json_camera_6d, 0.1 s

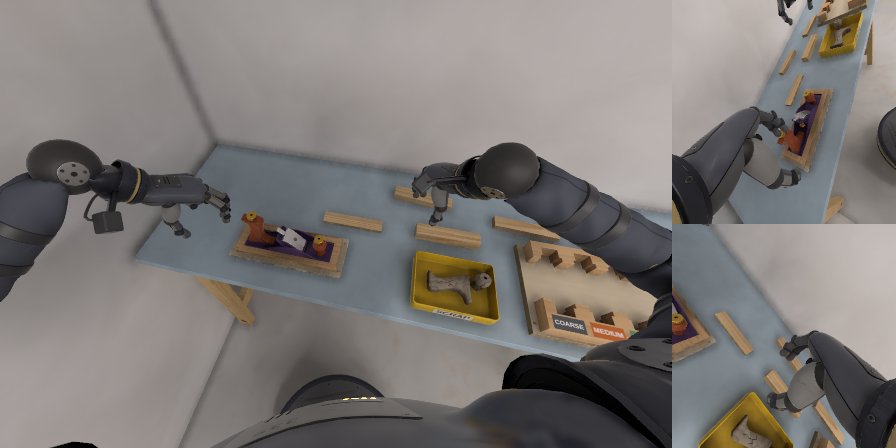R 193 -38 575, 0 58 81, -16 -80 58, 62, tips 15 8 124, 23 85 125, 6 86 125, -10 40 66, -21 39 59. L -266 0 548, 0 58 81, -83 46 -32, 63, tips 15 -8 124, 24 -85 125, 6 -85 125, -10 -41 66, -21 -39 59. Base. Head -9 55. Camera 679, 0 -58 -82
{"right": {"position": [0.193, -0.038, 0.575], "rotation": [-0.987, 0.129, -0.094, -0.159, -0.802, 0.575], "gripper": 0.062, "thumb": [0.015, 0.008, 0.124], "index": [0.023, 0.085, 0.125], "middle": [0.006, 0.086, 0.125], "ring": [-0.010, 0.040, 0.066], "little": [-0.021, 0.039, 0.059]}, "left": {"position": [-0.266, 0.000, 0.548], "rotation": [0.562, 0.672, -0.481, -0.827, 0.459, -0.325], "gripper": 0.063, "thumb": [0.015, -0.008, 0.124], "index": [0.024, -0.085, 0.125], "middle": [0.006, -0.085, 0.125], "ring": [-0.010, -0.041, 0.066], "little": [-0.021, -0.039, 0.059]}, "base": [0.000, 0.000, 0.000], "head": [-0.162, 0.953]}

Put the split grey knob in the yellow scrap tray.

{"done": true}
